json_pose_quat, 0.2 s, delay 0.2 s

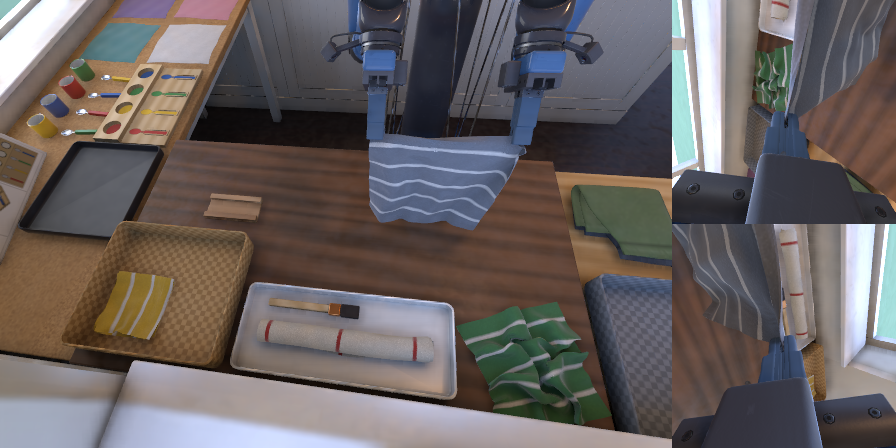R 470 -168 1108, 70 2 -72, 72 1 70, 2. L 466 74 1109, 69 1 -72, -72 -1 -69, 2. Base. Camera 895 -154 1540, -47 -12 -87, -13 99 -6
{"right": {"position": [0.470, -0.168, 1.108], "rotation": [0.262, 0.648, 0.662, 0.271], "gripper": 0.002}, "left": {"position": [0.466, 0.074, 1.109], "rotation": [0.267, -0.662, 0.650, -0.261], "gripper": 0.002}, "base": [0.000, 0.000, 0.000]}

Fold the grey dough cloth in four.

{"right": {"rotation": [0.263, 0.649, 0.661, 0.270], "gripper": 0.000}, "left": {"position": [0.466, 0.075, 1.109], "rotation": [0.268, -0.661, 0.650, -0.261], "gripper": 0.001}}
